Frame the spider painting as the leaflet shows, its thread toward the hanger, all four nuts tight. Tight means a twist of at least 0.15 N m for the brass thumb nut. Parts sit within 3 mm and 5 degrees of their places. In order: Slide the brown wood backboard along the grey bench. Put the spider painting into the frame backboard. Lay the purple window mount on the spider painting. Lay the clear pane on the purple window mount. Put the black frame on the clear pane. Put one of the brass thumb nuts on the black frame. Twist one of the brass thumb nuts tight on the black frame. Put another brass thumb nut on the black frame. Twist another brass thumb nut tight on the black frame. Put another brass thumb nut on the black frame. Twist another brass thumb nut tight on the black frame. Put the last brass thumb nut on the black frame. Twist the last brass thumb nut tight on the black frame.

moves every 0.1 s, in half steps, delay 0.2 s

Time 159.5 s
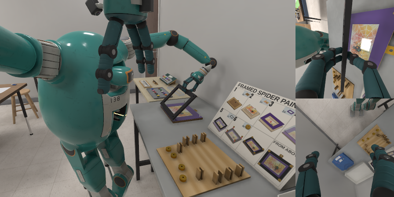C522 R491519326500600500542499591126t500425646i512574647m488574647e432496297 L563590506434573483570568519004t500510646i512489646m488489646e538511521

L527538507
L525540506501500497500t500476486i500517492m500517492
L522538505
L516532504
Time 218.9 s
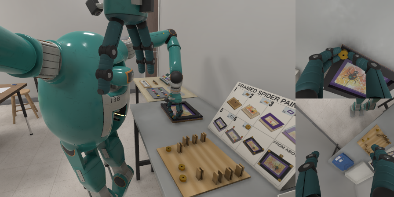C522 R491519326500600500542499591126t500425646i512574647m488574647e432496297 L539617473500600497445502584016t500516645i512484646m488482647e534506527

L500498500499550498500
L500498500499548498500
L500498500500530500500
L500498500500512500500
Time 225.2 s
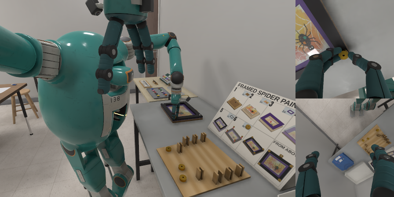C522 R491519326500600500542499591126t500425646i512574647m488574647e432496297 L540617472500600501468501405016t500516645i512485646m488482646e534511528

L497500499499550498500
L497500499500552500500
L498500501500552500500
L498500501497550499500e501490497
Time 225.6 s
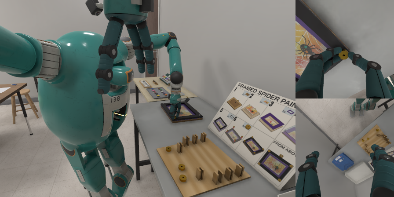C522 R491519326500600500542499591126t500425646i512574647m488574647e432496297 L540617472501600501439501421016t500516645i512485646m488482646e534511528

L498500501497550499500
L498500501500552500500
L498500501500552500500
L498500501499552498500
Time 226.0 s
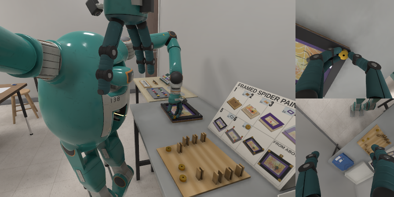C522 R491519326500600500542499591126t500425646i512574647m488574647e432496297 L539617472501600500414501450016t500516645i512485646m488482646e534509527

L498500501499552498500
L499500503500550500500
L499500503500550500500
L499500503499550498500
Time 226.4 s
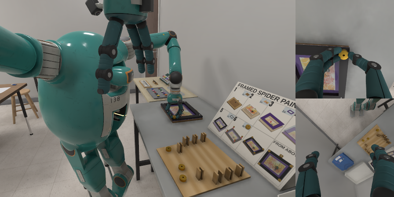C522 R491519326500600500542499591126t500425646i512574647m488574647e432496297 L539617472501600499401501486016t500516645i512485647m488482646e534509527

L499500503499552498500e501490495
L499500503500552500500
L501500502500552500500t500481491i500516493m500515494
L501500502500552500500t500479490i500518492m500517493
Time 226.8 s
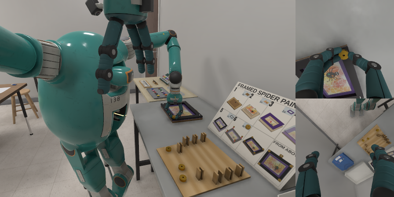C522 R491519326500600500542499591126t500425646i512574647m488574647e432496297 L539617473501600498403501524016t500516645i512485647m488483646e534507527

L501498502499552498500
L501498502499552498500m500517493
L501500502499552498500
L503500501499552498500
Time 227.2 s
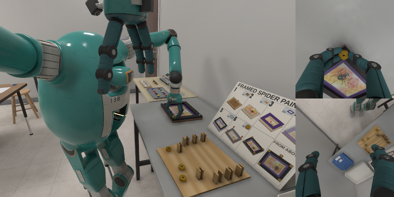C522 R491519326500600500542499591126t500425646i512574647m488574647e432496297 L539617473501600498419502558015t500516645i512485646m488483646e534507527

L503498501500552500500
L503498501500552500500e504490491
L501500502499552498500
L501500502499550498500
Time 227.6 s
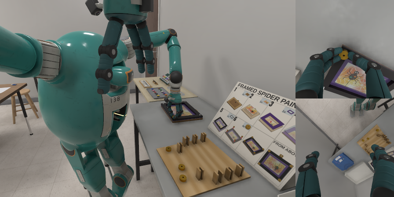C522 R491519326500600500542499591126t500425646i512574647m488574647e432496297 L539617473500600497446502584015t500516645i512486646m488483646e534505526

L500498500500538500500
L500498500500526500500
L500500500500520500500
L500500500500494500500
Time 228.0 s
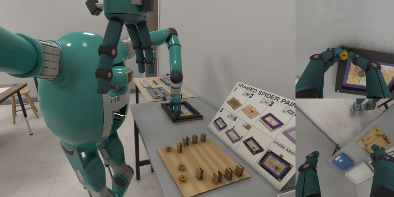C522 R491519326500600500542499591126t500425646i512574647m488574647e432496297 L539617473500600497472503596015t500516645i512486646m488483646e535504526

hold
Lt500478489i500515494m500518493
hold
hold
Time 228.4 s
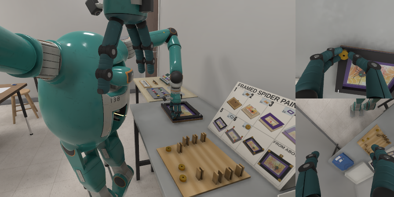C522 R491519326500600500542499591126t500425646i512574647m488574647e432496297 L539617473500600497469503595014t500516645i512486646m488483646e534505526

L500500500500510500500
L500500500500522500500
L500500500500526500500
L500500500500524500500
L500500500500516500500
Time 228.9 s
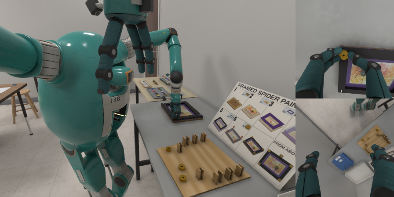C522 R491519326500600500542499591126t500425646i512574647m488574647e432496297 L539617473499600497480503598014t500516644i512486646m488483646e535504526

L500500500500508500500
hold
hold
Lt500484493i500512496m500514495
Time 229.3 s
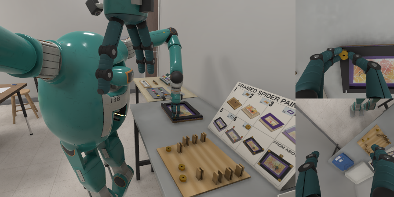C522 R491519326500600500542499591126t500425646i512574647m488574647e432496297 L539617474499600497487503599015t500516645i512486646m488483646e535504525

Lt500494498i500504499m500505499
Lt500501500i500499500m500499500
Lt500502500i500498500m500498500
L500500500t500503500i500497500m500497500
Lt500503500i500496500m500496500
Lt500506500i500492500m500495500
Li500494500m500497500
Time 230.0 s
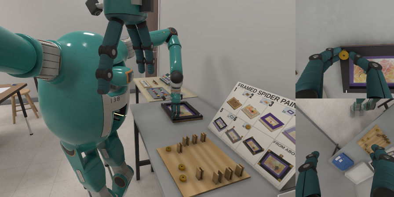C522 R491519326500600500542499591126t500425646i512574647m488574647e432496297 L539617473499600497488503599021t500520645i512483647m488480647e535504525

hold
hold
hold
hold
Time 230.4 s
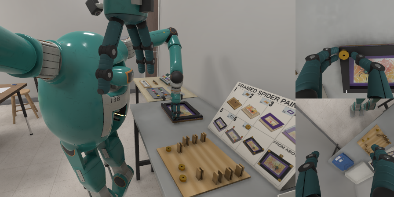C522 R491519326500600500542499591126t500425646i512574647m488574647e432496297 L539617473499600497488503599032t500525645i512476647m488476647e535504525

L500498500
hold
L500494500
L500486500e498482497
L500476500500498500500e495474496
L499466494500492500500e490478506
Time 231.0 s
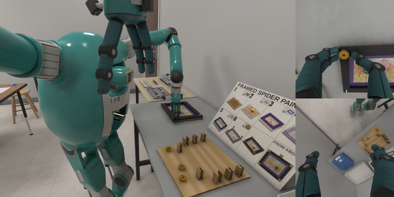C522 R491519326500600500542499591126t500425646i512574647m488574647e432496297 L539616473499600497488503599032t500525645i512476647m488476647e534503525

L497460488500482500500e486488516
L493464474501460502500
L491472459502436503500
L486486443502416503500e524524474
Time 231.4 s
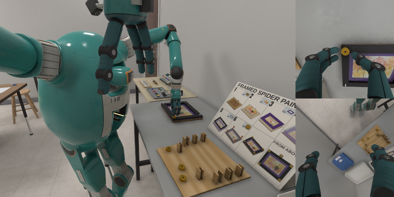C522 R491519326500600501542499591126t500425646i512574647m488574647e432496297 L539609471499600497478503597032t500525645i512476647m488476647e532499527

L483496433502402503500e528550476
L483502430502394503500e534548463
L485500429500394504500
L484500428500392504500
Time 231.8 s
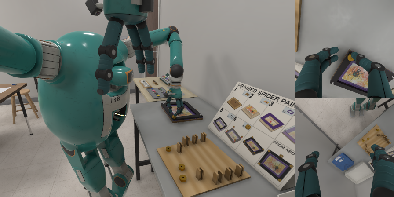C522 R491519326500600500542500591126t500425646i512574647m488574647e432496297 L536606459499600498424501565032t500525645i512476647m488476647e538507520

L483498426502390503500
L483500426502388503500e529522428
L484502428502388503500e525520429
L486500427502388503500e520522429
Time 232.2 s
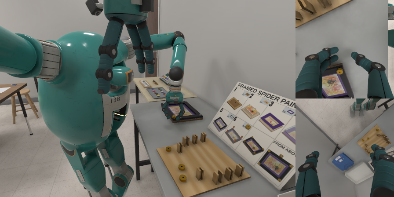C522 R491519326500600500542500591126t500425646i512574647m488574647e432496297 L533606443499600498401498490032t500525645i512476647m488476647e545512506

L483500426502388503500e516526430
L481500427504388502500e513526429
L483500426503388501500e508526429
L485500425503386501500e504524430
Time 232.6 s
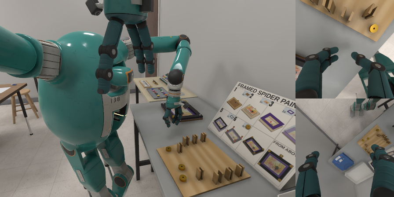C522 R491519326500600500542500591126t500425646i512574647m488574647e432496297 L529606427498600499440498420032t500525645i512476647m488476647e549517491

L484502428501388502500e501524432
L484504432501396502500e498524436
L487512440501408502500e495526442
L491518454501432502500
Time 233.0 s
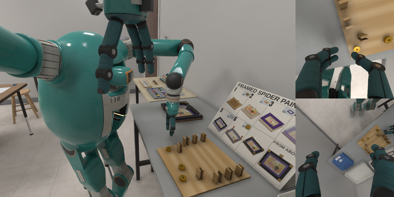C522 R491519326500600500542500591126t500425646i512574647m488574647e432496297 L526606412498600499518499402032t500525645i512476647m488476647e549522476

L494526471501456502500
L496526486500476500500
L498520497
L500512500
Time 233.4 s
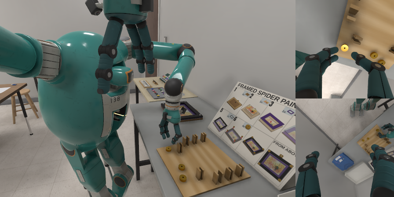C522 R491519326500600500542500591126t500425646i512574647m488574647e432496297 L524611403498600500559501419032t500525645i512476647m488476647e548528469

hold
hold
L500500500
hold
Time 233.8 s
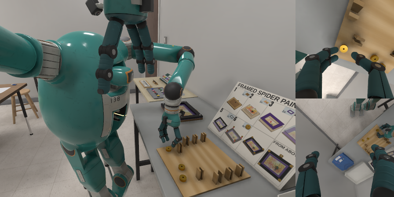C522 R491519326500600500542499591126t500425646i512574647m488574647e432496297 L524613403498600499560500420032t500525645i512476647m488476647e548529469

L500508500502500499500
L500520500
L500530500503500498500
L502536499503500498500
L502532499
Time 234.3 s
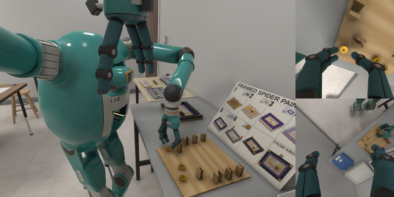C522 R491519326500600500542499591126t500425646i512574647m488574647e432496297 L524617403499600501560501420032t500525645i512476647m488476647e548531467

L500524500
L500512500
hold
hold
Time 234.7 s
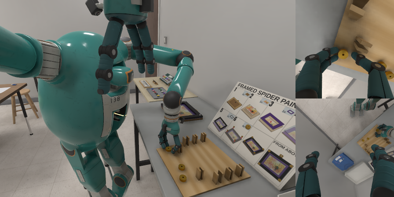C522 R491519326500600500542499591126t500425646i512574647m488574647e432496297 L525622403500600502560501420032t500525645i512476647m488476647e547534466

Lt500494501i500505500m500505500
Lt500490501
Lt500496500i500505500m500505500
Lt500495500i500505500m500505500
Lt500499500i500505500m500505500
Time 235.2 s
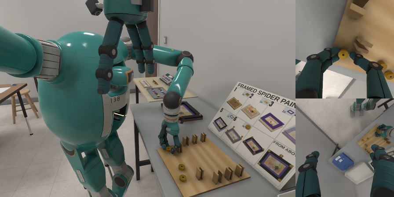C522 R491519326500600500542499591126t500425646i512574647m488574647e432496297 L524622403500600501560501420021t500518646i512480647m488480647e547534466

Lt500496499i500502499m500502499
Lt500490496i500506498m500506498
Lt500484493i500510496m500510496
Lt500483492i500512495m500512495
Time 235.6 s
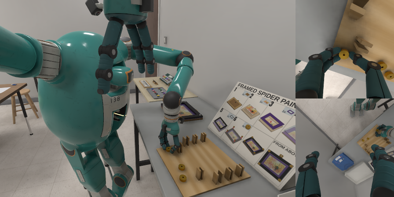C522 R491519326500600500542499591126t500425646i512574647m488574647e432496297 L524622403500600501560501420018t500518646i512482647m488482647e547534466

Lt500483493i500513495m500514495
Li500513495
hold
hold
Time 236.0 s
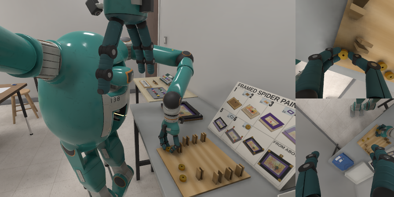C522 R491519326500600500542499591126t500425646i512574647m488574647e432496297 L524622403500600502560501420016t500515645i512483646m488482646e547534466

L500490500
L500478500
L501460502
L502446508502496499500
L504444526502484499500
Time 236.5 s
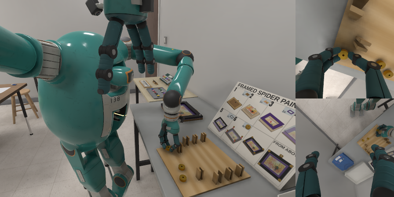C522 R491519326500600500542499591126t500425646i512574647m488574647e432496297 L524619403500600501560501420016t500515645i512483646m488482646e547531467

L507452550500468500500
L513468583500448500500e509470584
L517484609500432500500e504476610
L519496627503422501500e494484628
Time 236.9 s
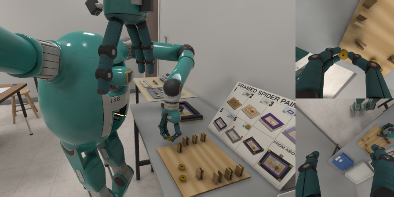C522 R491519326500600501542499591126t500425646i512574647m488574647e432496297 L526608410500600501573501431016t500515645i512483646m488482646e549524478

L517502632503418501500e481486634
L519502631502416499500e467480637
L518502634500416500500e451476640
L519502636500416500500e437470635
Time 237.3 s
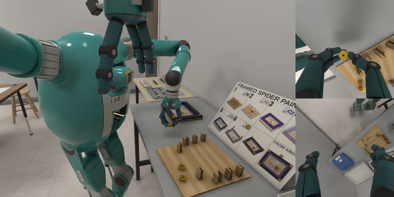C522 R491519326500600501542499591126t500425646i512574647m488574647e432496297 L529607438500600502599500483016t500515645i512483646m488482646e545520507

L519502636502416499500e425464623
L517500632502416499500e415456610
L513502633502416499500e408452598
L507504634502418499500e404452582
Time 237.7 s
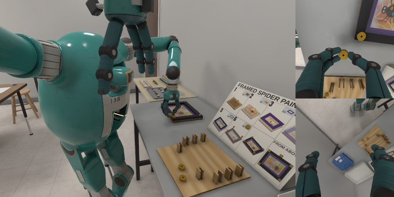C522 R491519326500600500542499591126t500425646i512574647m488574647e432496297 L533607467500600502589499545016t500515645i512483646m488482646e529513534

L502502634502418499500
L497500633500418500500
L492500633500418500500
L492504629502422499500
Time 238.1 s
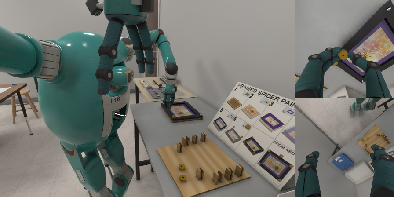C522 R491519326500600501542499591126t500425646i512574647m488574647e432496297 L534607496500600502547498588016t500515645i512483646m488482646e508501549

L493508619502428499500
L494512595502442499500
L497516568502458499500
L499518536500478500500
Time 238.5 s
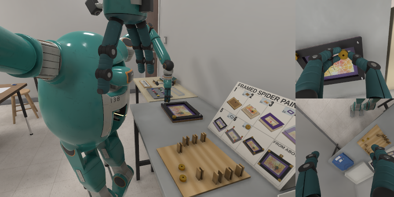C522 R491519326500600501542499591126t500425646i512574647m488574647e432496297 L532608523500600502492498600016t500515645i512483646m488482646e495493553

L499514514500492500500
L499508503
hold
hold
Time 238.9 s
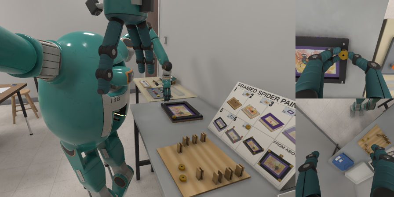C522 R491519326500600500542499591126t500425646i512574647m488574647e432496297 L531612529500600502477498597016t500515645i512483646m488482646e495494553

L493502497
L488506496498500501500
L482508494
L481510495498500501500
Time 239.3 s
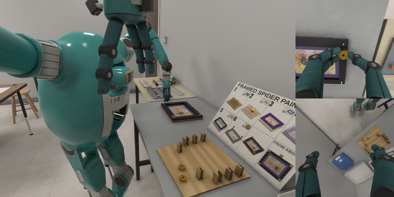C522 R491519326500600500542499591126t500425646i512574647m488574647e432496297 L530612529500600502477498597016t500515645i512483646m488482646e495494553

L484510496498500501500
L490510499
L497510499
L500508500
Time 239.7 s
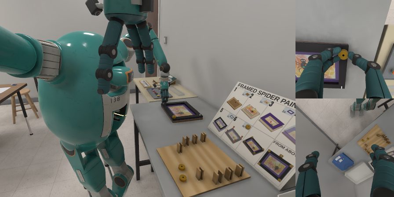C522 R491519326500600500542499591126t500425646i512574647m488574647e432496297 L527614528499600501477499597016t500515645i512483646m488482646e496494553

L500506500
L498506501t500485494m500515494
hold
hold
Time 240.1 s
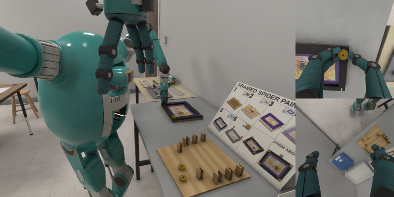C522 R491519326500600500542499591126t500425646i512574647m488574647e432496297 L527616528499600501477499597016t500515645i512483646m488482646e497495553

L500500500
hold
L500500500500504500500t500485494i500511496m500513495
L500500500500528500500t500486495i500510497
L500502500498554501500t500487495i500509497m500512496
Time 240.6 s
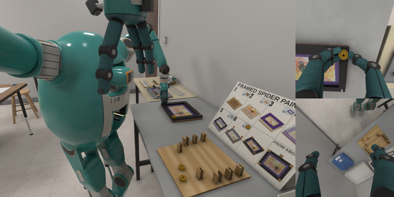C522 R491519326500600500542499591126t500425646i512574647m488574647e432496297 L527616528499600501478499597016t500516645i512484646m488483646e497495553

L500502500498572501500m500511496
L500502500499582498500t500488495i500508497
L500502500499588498500
L501502497500590500500i500508498
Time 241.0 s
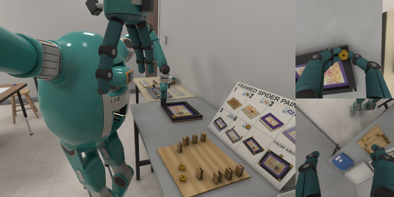C522 R491519326500600500542499591126t500425646i512574647m488574647e432496297 L527616528499600500519500598016t500516645i512484646m488483646e497495553

L499502498500588500500i500507498m500510497
L499502498498588501500
L499502498498588501500
L501502497500588500500
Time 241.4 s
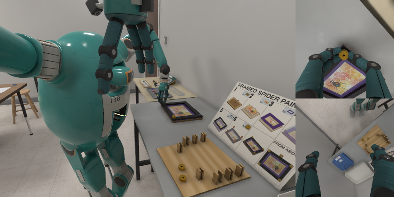C522 R491519326500600500542499591126t500425646i512574647m488574647e432496297 L527616528499600501575501566016t500517645i512484646m488483646e498495552

L499502498499588498500
L499500498497588499500
L499502498500588500500
L499502498500588500500
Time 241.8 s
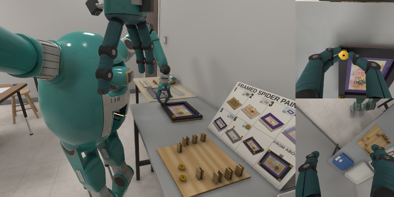C522 R491519326500600500542499591126t500425646i512574647m488574647e432496297 L527616528499600501600501506016t500517645i512484646m488483646e498495552

L499500498500588500500
L499502498497588499500
L499502498497590499500
L499500498499588498500
